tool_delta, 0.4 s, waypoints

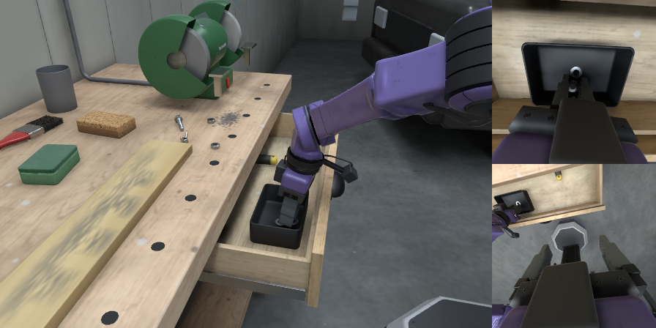R 229 130 915, 0 100 0, 25 0 97, 94. L 84 486 649, -16 98 7, 39 0 92, 22. Camera 516, 0 49 87, 100 1 0

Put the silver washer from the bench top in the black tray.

R500500500 L497500514500500500515
